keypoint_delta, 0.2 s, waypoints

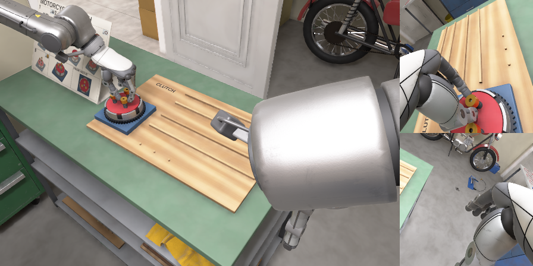R 144 355 219, 0 100 0, 76 0 65, 104, tips 9 -10 133, 25 112 135, 7 113 135, -11 113 131. L -231 566 717, -1 100 0, -98 -1 21, 8, tips 16 -34 134, 18 -69 135, 7 -48 68, -11 -47 60. Camera 659, -1 71 71, 100 2 0

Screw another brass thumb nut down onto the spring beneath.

R500500501 L500500499497500491507500508t500502500i500499500m500500500r500500500
